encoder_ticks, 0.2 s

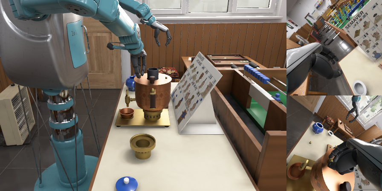R joints 105 42 -123 117 76 -22 11, 414 -78 230, 2 6 -100, 34 94 7, 9, tips 15 34 124, 25 59 126, 6 57 124. L joints 112 67 -121 110 53 -46 61, 534 336 284, 8 0 -100, -100 1 -8, 28, tips 16 -25 124, 24 -68 125, 6 -68 126. Torso joints 345. Base. Camera 471 -1015 529, -4 92 -40, 100 4 -1
3241,2522,645,3378,2910,1796,2169,9,15,34,124,25,59,126,6,57,124,3321,2808,676,3300,2655,1528,2739,28,16,-25,124,24,-68,125,6,-68,126,345,0,0,2048

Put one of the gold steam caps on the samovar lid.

3237,2521,645,3375,2906,1798,2170,0,17,39,123,23,55,125,6,58,124,3321,2808,676,3300,2655,1528,2739,27,16,-26,125,24,-68,126,6,-68,126,345,0,0,2048
